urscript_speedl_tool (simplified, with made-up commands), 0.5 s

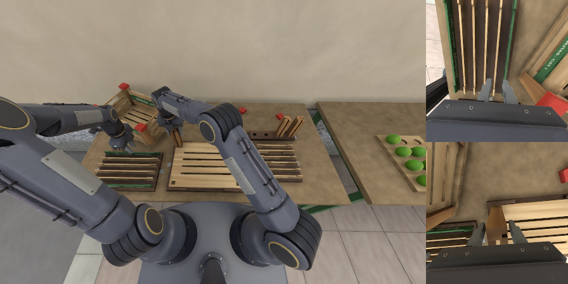R -191 610 463, 1 100 -1, 100 -1 -2, 52. L -391 615 376, 0 100 0, 2 0 100, 24. Base. Camera 746, 0 83 56, 100 0 0

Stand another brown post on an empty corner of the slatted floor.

right: speedl(in_tool([0.007, 0.056, -0.124, 0.00, 0.00, -0.15]), a=5)
right: rq_move(135)
left: speedl(in_tool([0.000, 0.000, 0.000, 0.00, 0.00, 0.00]), a=5)
left: rq_move(199)
set_base([0.000, 0.000, 0.000])
